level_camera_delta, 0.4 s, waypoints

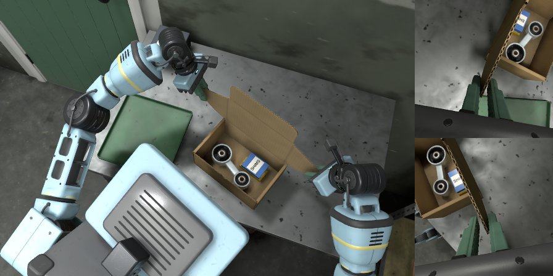R 283 972 303, -26 90 35, 80 0 60, 16. L -16 971 553, 38 90 -19, -44 -1 -90, 13. Base. Camera 1161, -1 92 39, 100 1 0

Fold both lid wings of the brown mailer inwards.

R499500500500499500494 L500500500500499500494 B500500500
